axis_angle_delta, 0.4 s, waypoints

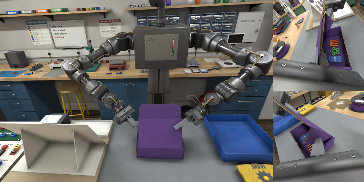R 554 -141 130, 48 72 -50, 83 -55 0, 0. L 574 53 158, 29 -82 -49, -83 5 -56, 7. Base. Camera 1164 -74 673, -88 -9 -47, -7 100 -5

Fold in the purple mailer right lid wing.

right position: -0.7 0.1 -1.5; rotation: -0.62 0.78 -0.03 0.3
left position: -1.1 -0.1 -1.0; rotation: 0.04 -1.00 0.00 8.3; gripper: 0.0
base: 0.0 0.0 0.0
